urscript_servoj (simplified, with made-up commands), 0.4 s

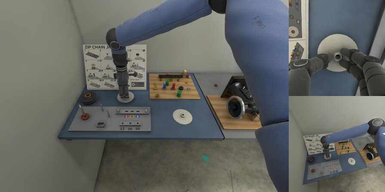R joints 112 10 -120 95 -62 19 -5, 771 59 38, 0 0 -100, -100 1 0, 12, tips 0 -18 176, 15 16 178, -15 16 178. Torso joints 553. Base. Head -5 43. Camera 140 -10 595, 73 -6 -68, -9 -100 0
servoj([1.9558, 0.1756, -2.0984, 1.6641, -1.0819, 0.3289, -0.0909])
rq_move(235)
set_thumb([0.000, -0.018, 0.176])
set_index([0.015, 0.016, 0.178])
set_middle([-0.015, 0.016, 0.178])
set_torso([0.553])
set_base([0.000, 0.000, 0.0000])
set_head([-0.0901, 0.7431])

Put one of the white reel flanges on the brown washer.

servoj([2.0140, 0.1223, -2.0332, 1.6940, -1.1175, 0.3821, -0.0046])
rq_move(255)
set_thumb([0.000, -0.013, 0.174])
set_index([0.015, 0.012, 0.176])
set_middle([-0.015, 0.011, 0.176])
set_base([0.000, 0.000, -0.0001])
set_head([-0.0897, 0.7457])
